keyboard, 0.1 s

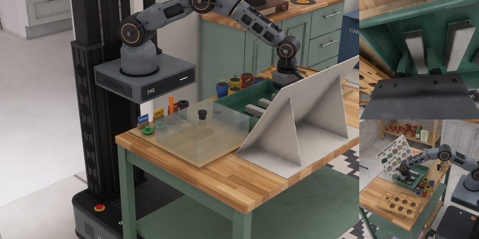R 367 791 1814, 0 100 0, -73 0 -69, 35. Camera 833, 0 43 90, 100 1 0

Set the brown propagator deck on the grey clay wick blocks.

> r5
